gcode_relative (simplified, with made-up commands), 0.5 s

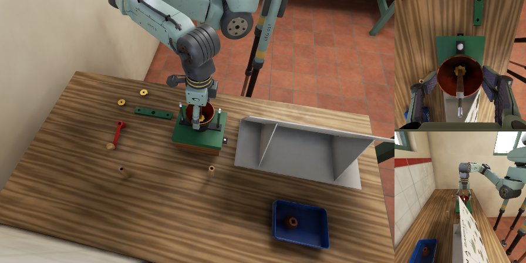R 581 -61 171, 0 0 -100, -100 2 0, 89. Base. Camera 932 11 725, -45 -11 -89, -19 98 -2

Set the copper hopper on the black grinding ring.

G91 G1 X-0.1 Y0.3 Z-4.7 A0.0 B0.0 C0.0 S83.4
